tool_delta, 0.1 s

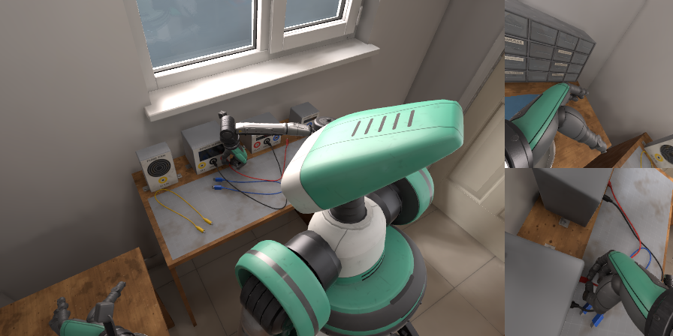R -82 852 819, -47 88 -5, 84 47 28, 0, tips 16 38 106, 19 53 108, 7 45 63, -10 43 57, -22 42 52. L -327 643 235, -25 46 85, 95 -5 30, 96, tips 15 12 123, 21 -106 124, 4 -106 125, -13 -107 122, -28 -104 102. Base. Camera 1648, 1 73 69, 100 -2 0

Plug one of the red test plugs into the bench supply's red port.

R506500500500500500501t506525482i506477481m500500501r500499501l500499500 L500500500 B500500500
